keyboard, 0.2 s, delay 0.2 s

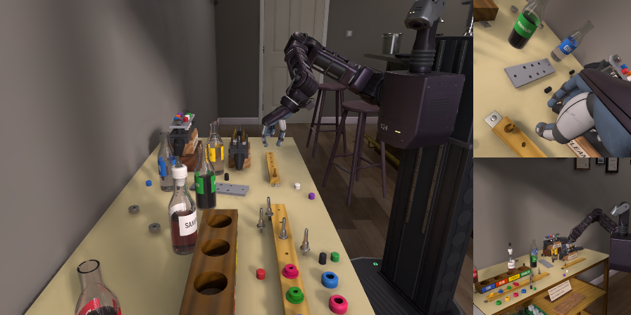R 108 319 975, -2 100 0, -99 -2 -14, 15, tips 13 20 104, 13 59 105, 5 36 62, -8 34 55, -18 33 50. Base. Camera 1245, 0 35 94, 100 1 0

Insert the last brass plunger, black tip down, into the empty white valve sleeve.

> d1 f22 s1 e1
